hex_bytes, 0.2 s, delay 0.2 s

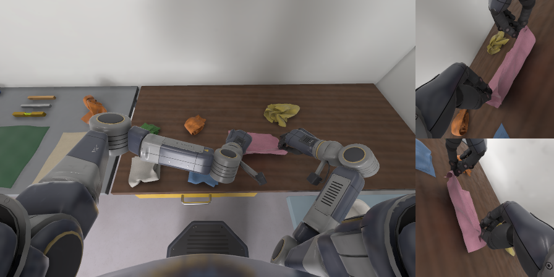R 292 563 316, 0 96 30, -65 -23 73, 0, tips 15 49 120, 23 57 126, 3 55 125, -13 49 121, -27 51 110. L 117 564 315, 0 95 30, -55 25 -80, 0, tips 15 -43 124, 22 -51 126, 5 -43 123, -12 -47 122, -28 -49 109. Base. Head 0 57. Camera 1470, 0 84 54, 100 0 0

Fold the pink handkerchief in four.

85778F844800800800FFF80080080080080080080080080080080080080080080084D8748427F58097FDFFF800800800800800800800800800800800800800800800800800800800800
